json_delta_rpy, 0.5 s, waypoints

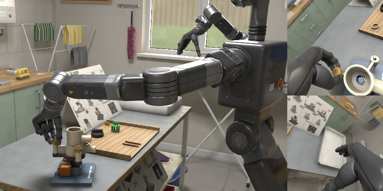R 392 -189 370, 0 0 -100, 100 0 0, 96, tips 15 -12 123, 21 106 124, 4 106 125, -13 107 122, -28 104 102. L 403 635 129, -11 -9 -99, -99 11 10, 17, tips 17 -30 124, 24 -61 125, 5 -63 125, -10 -40 60, -21 -40 55. Base. Camera -451 1282 539, 59 -77 -23, -79 -61 4

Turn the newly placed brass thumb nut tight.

{"right": {"position": {"x": 0.2, "y": -0.3, "z": -0.2}}, "left": {"position": {"x": -0.1, "y": -0.8, "z": 0.6}, "rotation": {"roll": -1.9, "pitch": -2.1, "yaw": -17.4}, "grip": 0.02, "thumb": {"thumb_x": -2.8, "thumb_y": -22.8, "thumb_z": -8.1}, "index": {"index_x": -2.0, "index_y": 9.5, "index_z": -3.5}, "middle": {"middle_x": 0.0, "middle_y": 10.9, "middle_z": -4.5}, "ring": {"ring_x": 0.0, "ring_y": -1.4, "ring_z": -3.7}, "little": {"little_x": -0.3, "little_y": -1.8, "little_z": -3.6}}, "base": {"forward": 0.0, "left": -0.1, "turn_left": 0.0}}
